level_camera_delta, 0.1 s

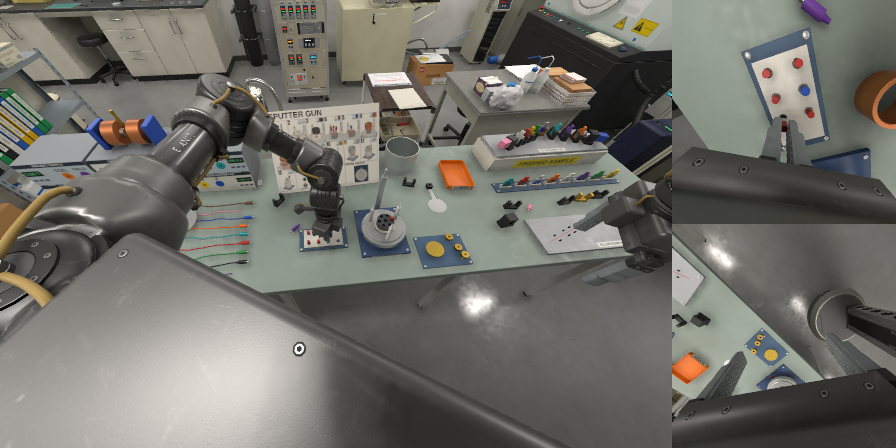R 460 363 191, 0 100 0, -41 0 -91, 110. L -27 649 393, 0 100 0, 41 0 91, 9. Base. Camera 1544, 0 83 56, 100 0 0

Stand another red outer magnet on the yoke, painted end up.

R500500500 L509464501500500500498 B500500500
